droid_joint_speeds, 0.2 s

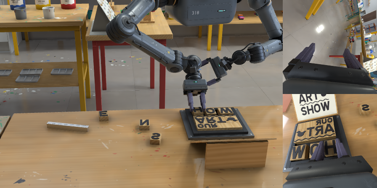R joints 75 46 -130 126 22 -84 -77, 451 -201 48, 77 -17 -61, -22 -98 0, 39. L joints -1 37 -49 128 -62 -14 -107, 115 -41 42, -32 -81 -49, -70 -15 70, 94. Torso joints 350. Base. Camera 1776 -816 760, -88 25 -41, 28 96 -1

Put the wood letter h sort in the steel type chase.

[0.04, -0.07, -0.11, -0.06, 0.00, 0.03, 0.09, 0.43, 0.00, 0.00, 0.00, 0.00, 0.00, 0.00, 0.00, 0.00, 0.000, 0.000, 0.000, 0.00]
